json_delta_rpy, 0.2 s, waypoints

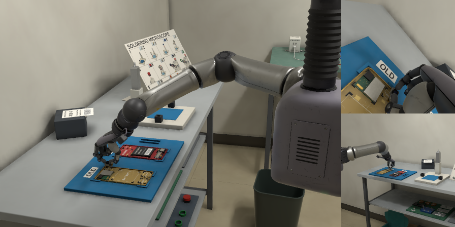R 623 1 30, -1 3 -100, 99 17 0, 4, tips 15 26 90, 15 50 92, 5 37 55, -8 34 50. Camera -53 769 586, 47 -80 -37, -87 -49 -4

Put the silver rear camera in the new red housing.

{"arm": {"position": {"x": 6.8, "y": -27.4, "z": 3.5}, "rotation": {"roll": 0.0, "pitch": 0.6, "yaw": 0.0}, "grip": 0.00, "thumb": {"thumb_x": 0.1, "thumb_y": 3.6, "thumb_z": -1.6}, "index": {"index_x": 0.8, "index_y": -3.6, "index_z": -1.7}, "middle": {"middle_x": 0.0, "middle_y": 0.5, "middle_z": -0.7}, "ring": {"ring_x": 0.0, "ring_y": 0.8, "ring_z": -0.8}}}
